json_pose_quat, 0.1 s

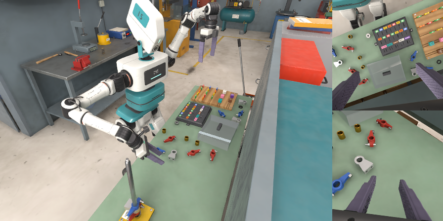R 473 -340 110, 40 50 -77, 78 -63 0, 53. L 403 178 500, 0 0 -100, 0 100 0, 128. Base. Camera 944 -860 917, -52 63 -58, 77 64 0
{"right": {"position": [0.473, -0.340, 0.110], "rotation": [0.147, -0.849, -0.404, -0.307], "gripper": 0.053}, "left": {"position": [0.403, 0.178, 0.500], "rotation": [0.000, 0.000, 1.000, 0.000], "gripper": 0.128}, "base": [0.000, 0.000, 0.000]}

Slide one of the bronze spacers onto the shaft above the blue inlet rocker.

{"right": {"position": [0.468, -0.288, 0.104], "rotation": [0.164, -0.823, -0.458, -0.294]}}
